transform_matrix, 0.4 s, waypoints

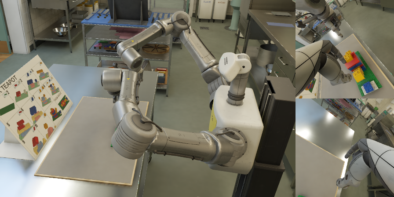R 532 -240 1007, 0 0 -100, 0 -100 0, 46, tips 12 8 134, 16 93 135, 7 47 80, -11 43 71. L 532 15 1026, 1 -2 -100, -11 99 -2, 21, tips 14 -24 134, 16 -77 135, 7 -46 76, -11 -44 67. Base. Camera 242 1046 1702, 14 -85 -50, -98 -18 3
right matrix: 1.000 0.002 0.002 0.532 0.002 -1.000 0.001 -0.240 0.002 -0.001 -1.000 1.007; gripper: 0.046; thumb: 0.012 0.008 0.134; index: 0.016 0.093 0.135; middle: 0.007 0.047 0.080; ring: -0.011 0.043 0.071
left matrix: -0.993 -0.114 0.010 0.532 -0.115 0.993 -0.020 0.015 -0.007 -0.021 -1.000 1.026; gripper: 0.021; thumb: 0.014 -0.024 0.134; index: 0.016 -0.077 0.135; middle: 0.007 -0.046 0.076; ring: -0.011 -0.044 0.067
base: 0.000 0.000 0.000

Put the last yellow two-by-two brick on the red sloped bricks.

right matrix: 1.000 0.002 0.002 0.533 0.002 -1.000 0.000 -0.239 0.002 0.000 -1.000 1.007; thumb: 0.011 0.008 0.134; index: 0.017 0.094 0.135; middle: 0.007 0.047 0.079; ring: -0.010 0.044 0.071
left matrix: -0.993 -0.114 0.000 0.531 -0.114 0.993 -0.002 0.108 0.000 -0.002 -1.000 1.022; gripper: 0.022; index: 0.016 -0.078 0.135; middle: 0.007 -0.047 0.080; ring: -0.011 -0.044 0.071
